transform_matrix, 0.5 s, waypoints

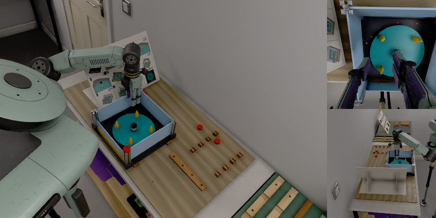R 598 -25 190, 0 0 -100, -33 -94 0, 44. Base. Camera -75 -486 1023, 62 27 -74, 49 -87 9
matrix: 0.944 -0.331 0.001 0.598 -0.331 -0.944 0.002 -0.025 0.000 -0.002 -1.000 0.190; gripper: 0.044
base: 0.000 0.000 0.000

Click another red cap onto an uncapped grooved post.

matrix: 0.939 -0.344 0.000 0.633 -0.344 -0.939 0.000 -0.076 -0.001 0.000 -1.000 0.209; gripper: 0.047
